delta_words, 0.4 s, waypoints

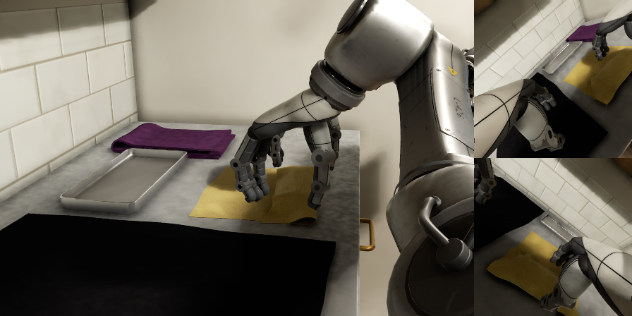R 109 287 836, -6 100 1, -97 -6 22, 71, tips 11 7 134, 25 94 136, 7 94 135, -11 95 131. L 60 253 612, 0 100 0, 88 0 -48, 59, tips 12 -13 134, 25 -88 136, 7 -89 135, -11 -90 131. Base. Camera 354, -1 32 95, 100 2 0

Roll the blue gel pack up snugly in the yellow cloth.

R right 1 down 6 tipaway 1 tipleft 5 open 1t500500500i500500500m500500500r500500500 L left 1 down 1 open 1t500500500i500500500m500500500r500500500 B500500500
